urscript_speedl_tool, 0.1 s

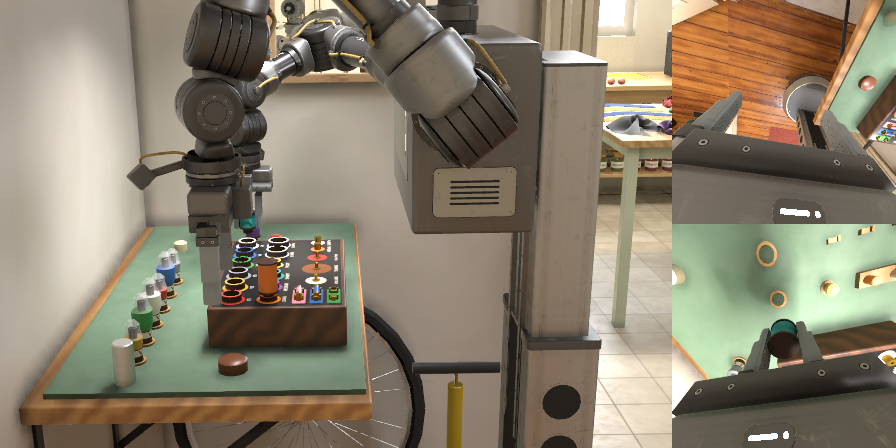R -199 537 1826, -1 100 1, 100 1 0, 35. L -150 370 1022, 0 100 0, -1 0 100, 110. Base. Camera 644, 0 29 96, 100 2 0

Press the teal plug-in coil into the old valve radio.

speedl(in_tool([-0.215, 0.049, -0.102, 0.00, 0.00, 0.00]), a=5) # right
rq_move(198) # right
speedl(in_tool([0.000, 0.000, 0.000, 0.00, 0.00, 0.00]), a=5) # left
rq_move(0) # left
set_base([0.000, 0.000, 0.00])
